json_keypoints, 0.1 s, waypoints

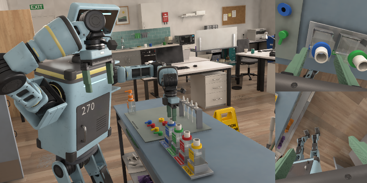R 361 -269 1335, 0 0 -100, 0 -100 0, 110. L 391 272 1019, -1 -1 -100, 71 -71 0, 56. Base. Camera 886 -922 1515, -49 84 -25, 87 48 -9
{"right": {"points": [360.7, -268.8, 1454.9, 361.2, -203.8, 1334.9, 360.9, -333.8, 1334.8]}, "left": {"points": [392.0, 273.1, 1138.9, 418.1, 245.5, 1018.9, 364.4, 299.0, 1018.9]}, "base": [0.0, 0.0, 0.000]}

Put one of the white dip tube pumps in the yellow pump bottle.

{"right": {"points": [361.2, -268.3, 1454.6, 361.3, -203.2, 1334.6, 361.2, -333.2, 1334.5]}, "left": {"points": [418.5, 396.9, 1169.2, 444.2, 369.3, 1049.1, 390.5, 422.9, 1049.3]}, "base": [0.2, 0.0, -0.001]}
